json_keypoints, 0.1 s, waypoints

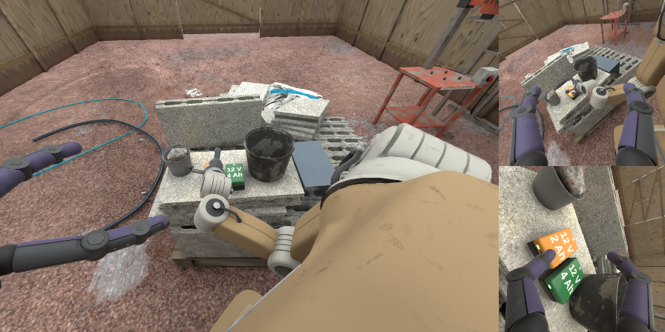R 499 -364 766, 70 -52 -49, 8 -62 78, 82, tips 0 -50 146, 0 49 147. L 294 -68 1091, 19 -91 -38, -96 -9 -26, 126, tips 0 75 146, 0 -74 147. Camera 84 -63 1261, 44 -55 -71, -78 -63 0
{"right": {"points": [415.5, -301.0, 824.6, 495.1, -332.4, 726.3, 503.6, -395.2, 806.0], "thumb": [0.0, -49.8, 146.2], "index": [0.0, 48.6, 146.8]}, "left": {"points": [271.4, 40.9, 1135.7, 223.6, -74.6, 1071.6, 364.1, -61.3, 1109.4], "thumb": [0.0, 74.6, 146.0], "index": [0.0, -74.1, 146.5]}}

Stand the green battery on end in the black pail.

{"right": {"points": [392.4, -304.6, 810.7, 484.3, -330.7, 722.1, 457.5, -412.2, 776.5], "thumb": [0.0, -50.0, 146.0], "index": [0.0, 49.2, 146.8]}, "left": {"points": [271.5, 40.7, 1135.7, 223.8, -74.9, 1071.5, 364.2, -61.5, 1109.4]}}
